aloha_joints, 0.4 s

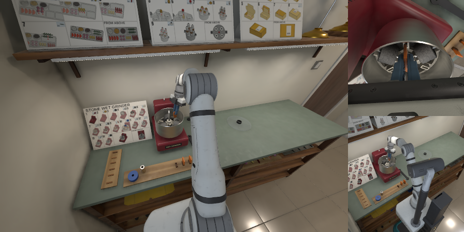R joints 11 37 77 12 76 46, 645 -63 225, -13 23 -97, -87 -49 0, 5. Torso joints 548. Base. Camera 6 127 731, 75 -21 -63, -27 -96 0
[0.183, 0.641, 1.348, 0.209, 1.327, 0.808, 0.05, 0.548, 0.000, 0.000, 0.000]

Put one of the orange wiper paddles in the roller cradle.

[0.182, 0.643, 1.361, 0.208, 1.307, 0.810, 0.00, 0.548, 0.000, 0.000, 0.000]
